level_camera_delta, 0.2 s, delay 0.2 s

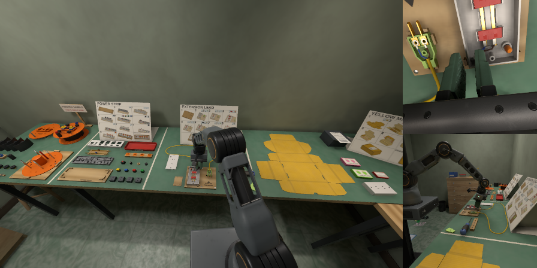R -14 691 497, -1 97 -25, -100 0 5, 16. Base. Camera 745, 0 66 76, 100 0 0

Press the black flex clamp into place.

R503510491489500500500 B500500500
